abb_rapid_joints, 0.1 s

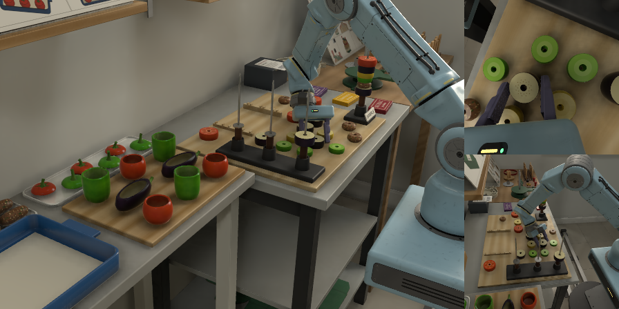R joints 14 48 -19 100 3 89 -21, 468 -139 33, -37 50 -78, 81 59 0, 52. Torso joints 465. Camera -20 1098 636, 45 -78 -45, -86 -51 2
MoveAbsJ [13.5,47.7,-18.7,99.6,2.6,88.9,-20.6], vmax, fine, tool0;
g_MoveTo 52.0;
Set_torso [465.0];

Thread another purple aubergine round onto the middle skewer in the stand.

MoveAbsJ [13.5,47.5,-18.7,99.8,2.8,88.5,-20.7], vmax, fine, tool0;
